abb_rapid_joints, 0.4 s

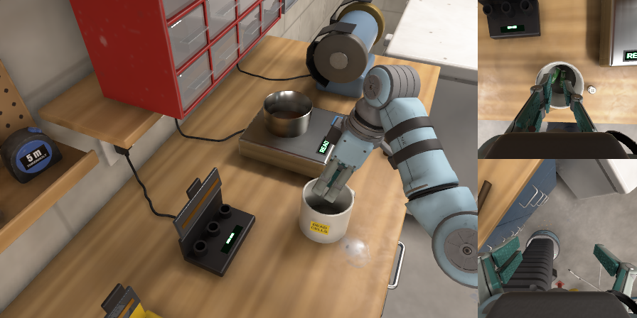R joints 70 0 45 0 -115 0, 553 -212 246, 0 0 -100, 0 -100 0, 120. L joints 19 35 99 22 -110 42, 397 427 121, 13 24 -96, 68 -73 -9, 21. Torso joints 488. Camera -6 710 653, 69 -19 -70, -31 -95 -5
T_ROB_R: MoveAbsJ [69.8,0.0,45.0,0.0,-115.0,0.1], vmax, fine, tool0;
T_ROB_R: g_MoveTo 120.0;
T_ROB_L: MoveAbsJ [18.8,34.8,99.2,21.8,-109.6,42.4], vmax, fine, tool0;
T_ROB_L: g_MoveTo 21.5;
Set_torso [488.1];

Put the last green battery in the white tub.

T_ROB_R: MoveAbsJ [69.8,-0.1,45.2,0.0,-115.0,0.1], vmax, fine, tool0;
T_ROB_L: MoveAbsJ [19.5,46.8,106.2,34.6,-109.1,56.2], vmax, fine, tool0;
T_ROB_L: g_MoveTo 75.4;
